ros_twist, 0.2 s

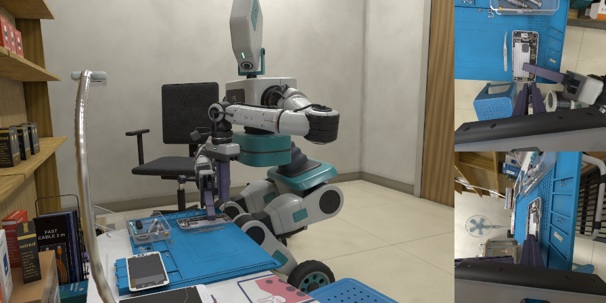R 356 325 18, 18 92 -35, -7 -34 -94, 0. L 309 313 74, 0 -1 -100, 22 -98 0, 9. Camera 631 1286 373, -32 -93 -16, -94 33 -3

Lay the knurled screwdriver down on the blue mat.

right_twist: {linear: {x: 0.000, y: 0.000, z: 0.000}, angular: {x: 0.00, y: 0.00, z: 0.00}}
right_gripper: {position: 0.000}
left_twist: {linear: {x: 0.004, y: -0.002, z: 0.028}, angular: {x: 0.00, y: 0.00, z: 0.00}}
left_gripper: {position: 0.000}
